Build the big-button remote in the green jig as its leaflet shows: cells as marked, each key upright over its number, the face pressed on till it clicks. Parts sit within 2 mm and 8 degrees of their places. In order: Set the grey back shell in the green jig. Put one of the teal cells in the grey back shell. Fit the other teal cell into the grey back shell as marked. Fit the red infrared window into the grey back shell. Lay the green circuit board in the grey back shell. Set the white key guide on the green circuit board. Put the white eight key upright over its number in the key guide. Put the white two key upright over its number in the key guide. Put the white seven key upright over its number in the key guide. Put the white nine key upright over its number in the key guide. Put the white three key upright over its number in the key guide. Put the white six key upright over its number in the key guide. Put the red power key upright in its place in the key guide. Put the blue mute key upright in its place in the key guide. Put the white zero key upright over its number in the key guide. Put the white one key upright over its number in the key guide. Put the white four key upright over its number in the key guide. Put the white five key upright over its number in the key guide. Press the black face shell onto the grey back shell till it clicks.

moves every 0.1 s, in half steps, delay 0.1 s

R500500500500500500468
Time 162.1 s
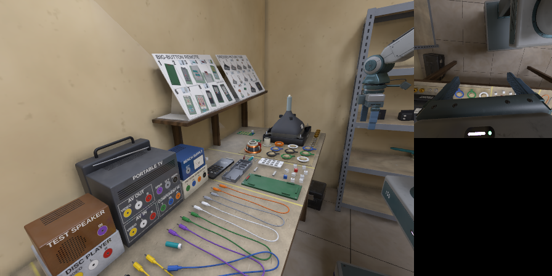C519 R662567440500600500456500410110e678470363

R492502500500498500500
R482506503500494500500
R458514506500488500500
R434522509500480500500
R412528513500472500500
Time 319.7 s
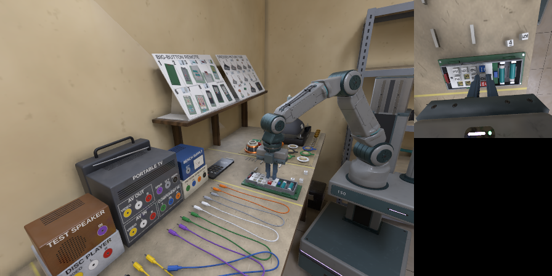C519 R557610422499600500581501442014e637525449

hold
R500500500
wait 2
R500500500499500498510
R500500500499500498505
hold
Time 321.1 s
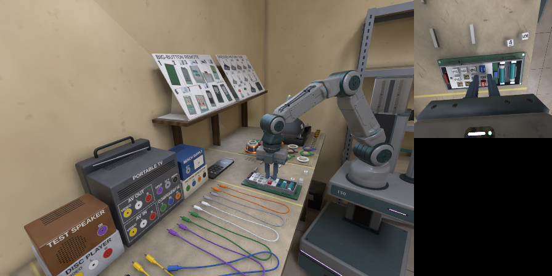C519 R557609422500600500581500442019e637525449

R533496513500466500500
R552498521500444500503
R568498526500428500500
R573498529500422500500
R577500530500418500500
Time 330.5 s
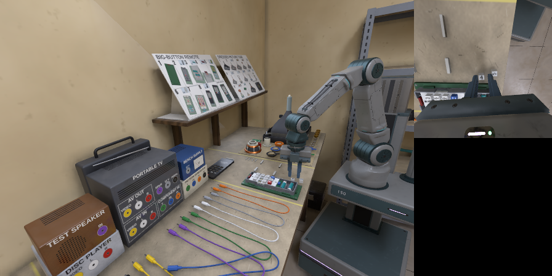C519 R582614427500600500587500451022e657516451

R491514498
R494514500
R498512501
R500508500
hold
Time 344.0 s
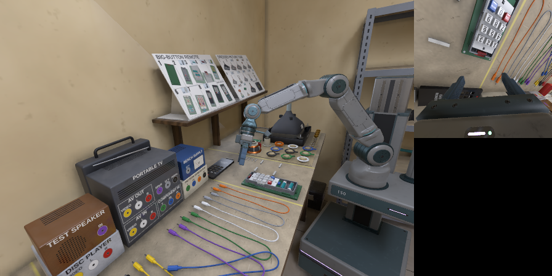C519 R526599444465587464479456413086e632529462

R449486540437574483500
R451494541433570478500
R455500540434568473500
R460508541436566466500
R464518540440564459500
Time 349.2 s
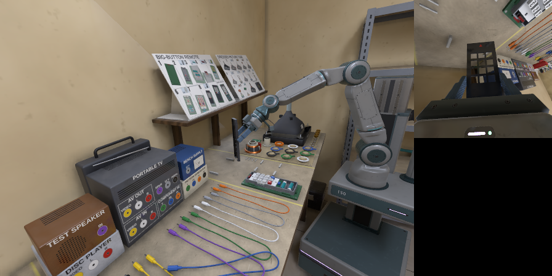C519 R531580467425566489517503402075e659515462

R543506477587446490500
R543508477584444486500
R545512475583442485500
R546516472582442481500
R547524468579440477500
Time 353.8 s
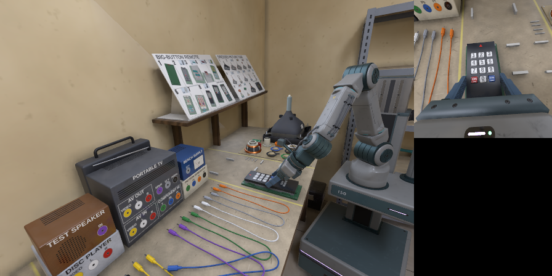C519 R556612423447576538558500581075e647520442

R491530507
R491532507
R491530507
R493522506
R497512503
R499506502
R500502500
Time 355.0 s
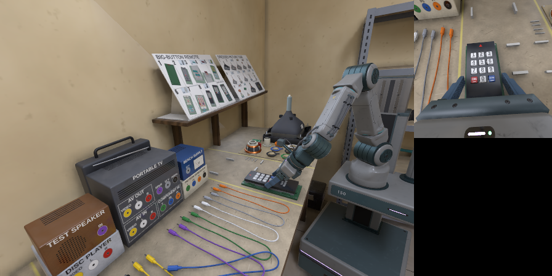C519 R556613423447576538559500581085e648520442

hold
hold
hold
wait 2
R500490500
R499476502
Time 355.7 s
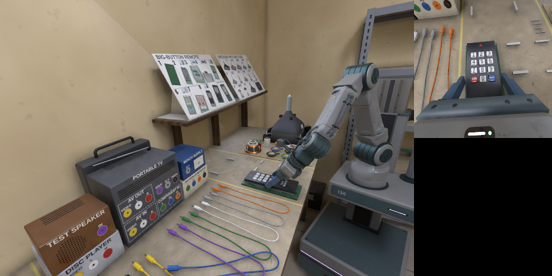C519 R556612422447576537558501581084e648520442

R493458506
R486448510
R479438514
R472436518
R475448515
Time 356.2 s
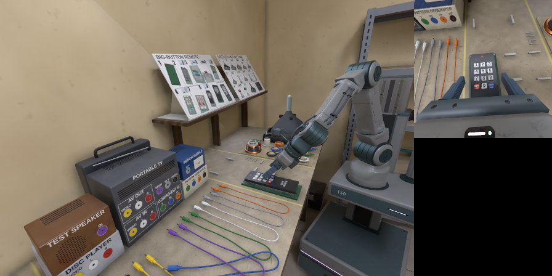C519 R552599425447577537558501581084e652518445

R484468511
R493484504
hold
hold
hold
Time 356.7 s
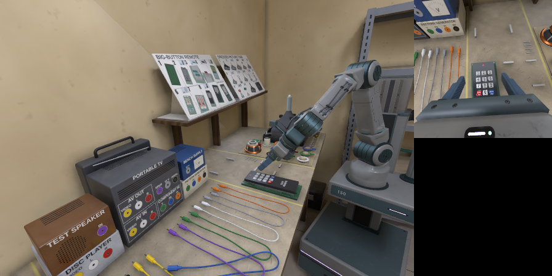C519 R550594427448577537558501581084e652518446

hold
hold
hold
hold
hold
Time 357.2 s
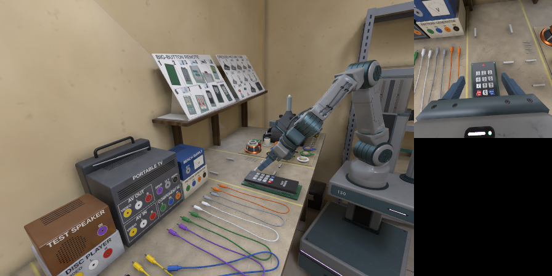C519 R550594427447577537558501581084e652518446

hold
hold
hold
hold
hold
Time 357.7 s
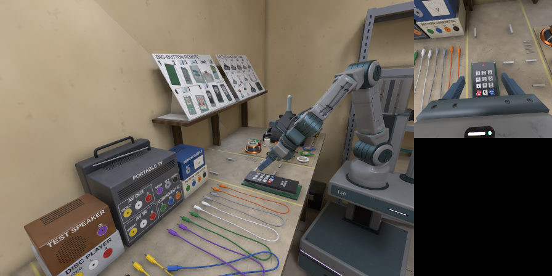C519 R550594427447577537558501581084e652518446

done
